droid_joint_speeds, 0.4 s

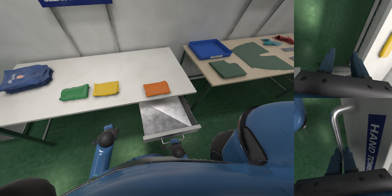R joints -1 -44 114 -18 -43 104, 243 -261 722, 46 -21 -86, 88 0 47, 12. L joints -21 -25 136 -15 -83 -62, 376 167 889, 52 8 -85, 84 14 53, 40. Torso joints 681. Base. Head -12 55. Camera 101 -13 1596, 56 -12 -82, -21 -98 0

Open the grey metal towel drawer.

[-0.03, -0.07, 0.01, -0.03, 0.00, 0.05, 0.91, 0.00, 0.00, 0.00, 0.00, 0.00, 0.00, 0.57, 0.000, 0.000, 0.000, 0.000, 0.00, 0.00]
